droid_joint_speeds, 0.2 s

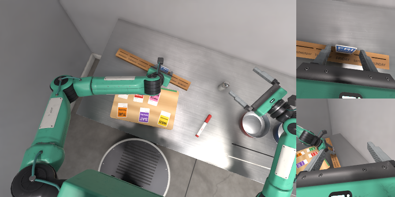R joints 29 47 -8 108 102 -59 132, 619 -259 333, 47 85 -22, 88 -44 19, 110. L joints 56 25 -75 101 -158 76 67, 660 41 70, 66 -8 -75, -12 -99 1, 74. Torso joints 701. Camera 314 7 990, 19 6 -98, 34 -94 1

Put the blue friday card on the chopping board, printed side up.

[0.00, 0.00, 0.00, 0.00, 0.00, 0.00, 0.00, 0.00, 0.01, 0.00, 0.00, 0.00, 0.01, 0.02, -0.01, 0.36, 0.000]
